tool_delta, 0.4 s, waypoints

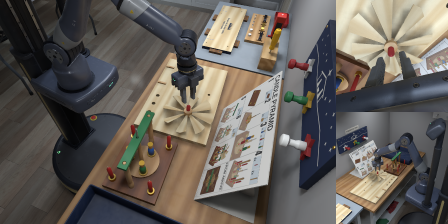R 77 655 616, 8 98 -15, 84 1 55, 30. Base. Camera 774, 0 77 64, 100 0 0

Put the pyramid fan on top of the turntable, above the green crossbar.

R500500505500500499500 B500500500
